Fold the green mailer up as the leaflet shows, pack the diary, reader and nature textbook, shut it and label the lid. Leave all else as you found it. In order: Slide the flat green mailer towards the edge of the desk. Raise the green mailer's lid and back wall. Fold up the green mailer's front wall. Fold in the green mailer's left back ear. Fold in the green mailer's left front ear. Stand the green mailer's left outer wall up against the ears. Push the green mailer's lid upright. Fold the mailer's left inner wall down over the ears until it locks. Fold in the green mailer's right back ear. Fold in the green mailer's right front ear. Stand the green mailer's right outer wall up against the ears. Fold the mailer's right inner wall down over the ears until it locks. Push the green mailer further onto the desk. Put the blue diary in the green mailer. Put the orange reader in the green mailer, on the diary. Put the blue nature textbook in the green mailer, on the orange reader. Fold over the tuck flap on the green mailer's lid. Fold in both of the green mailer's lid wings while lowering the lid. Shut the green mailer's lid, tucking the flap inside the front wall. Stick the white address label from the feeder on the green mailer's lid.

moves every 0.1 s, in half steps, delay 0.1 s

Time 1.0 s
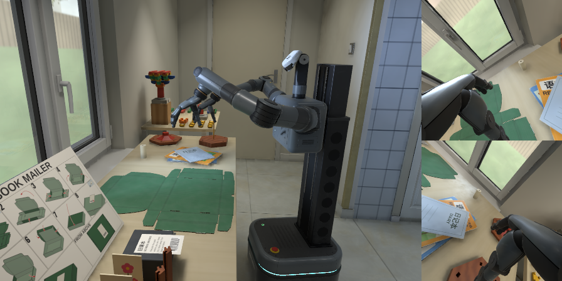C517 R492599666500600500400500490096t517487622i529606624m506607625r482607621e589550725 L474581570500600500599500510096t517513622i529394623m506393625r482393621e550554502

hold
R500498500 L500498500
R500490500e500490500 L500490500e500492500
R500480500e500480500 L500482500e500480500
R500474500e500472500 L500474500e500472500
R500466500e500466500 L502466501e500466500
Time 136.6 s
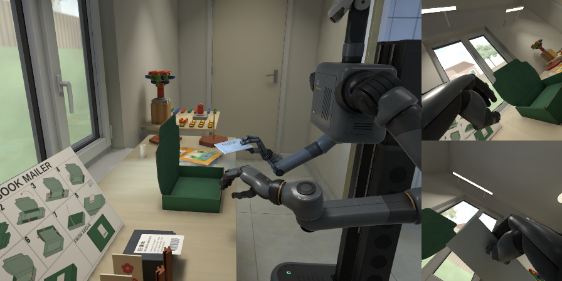C517 R542616593401499489501400499000t517543622i524557625m506557624r487556620e653590573 L517597438438564544552577463020t517471623i525435625m506435624r486435621e644576399

R457488405496532505500e498510446
R456486406494530501500e496506459
R456486406495528496500e492506464
R456486406496524492500e490506467
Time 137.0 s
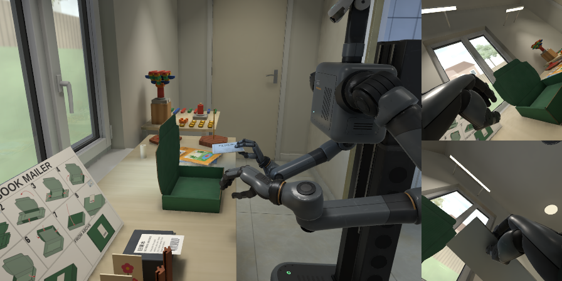C517 R531612571402496517505400502000t517543622i524557625m506557624r487556620e651593557 L517597438438564544552577463020t517471623i525435625m506435624r486435621e644576399

R456486406494520488500e487506470
R456486409494516485500e485508476
R456484409496512482500t504527486i498476487r500495498e480508480
R456484409497508480500e478508483
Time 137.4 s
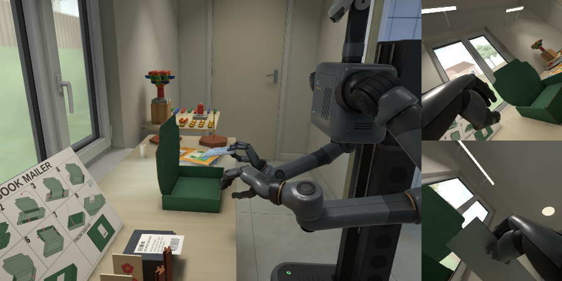C517 R523610553405505531497400506000t517543622i524557625m506557624r487556620e649595552 L517597438438564544552577463020t517471623i525435625m506435624r486435621e644576399

R458484410498504479500e474510488
R456484412501500478500e470512493
R456484412503494480500e465512496
R458484413504490478500e462512501
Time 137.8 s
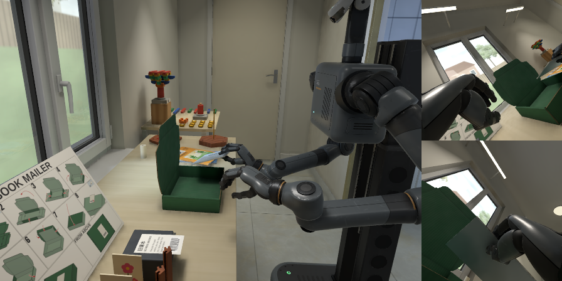C517 R513606533408520535482402507000t517543622i524557625m506557624r487556620e643597548 L517597438438564544552577463020t517471623i525435625m506435624r486435621e644576399

R458486413506488479500e458512506
R459486419508484483500e452512514
R462488424509480484500e450512520
R470490440508482486500e456510519
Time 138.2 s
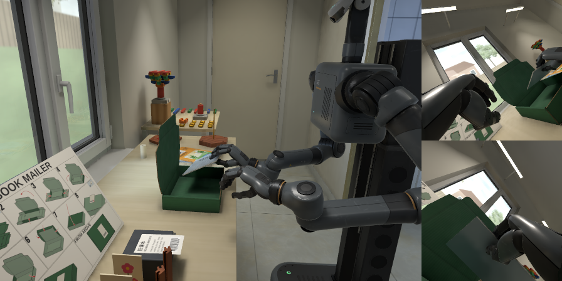C517 R504604514409532528467406501000t517543622i524557625m506557624r487556620e633600549 L517597438438564544552577463020t517471623i525435625m506435624r486435621e644576399

R479492459504488491500e465506513
R488494479502494497500e480502507
Rt503526487i498475487e495500504
R500500500500498500500
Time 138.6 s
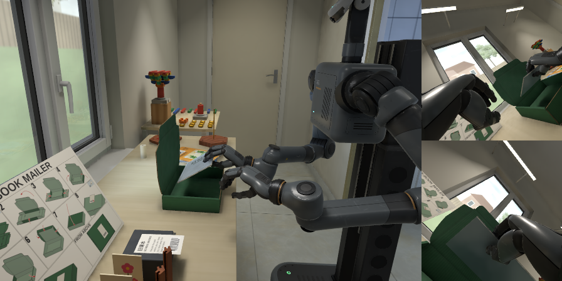C517 R499602503409537521461408493000t517543622i524557625m506557624r487556620e625601551 L517597438438564544552577463020t517471623i525435625m506435624r486435621e644576399

hold
hold
hold
hold
R493506502501500496500e492502501
